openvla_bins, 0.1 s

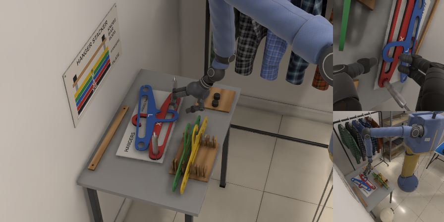R 66 -15 2350, -57 57 59, -82 -41 -39, 50, tips 0 -38 164, 15 35 162, -15 35 162. Base. Camera 2504, -3 -71 -71

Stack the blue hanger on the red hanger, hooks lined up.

114 129 131 127 140 115 88 128 127 126 128 126 123 128 126 123 128 128 128
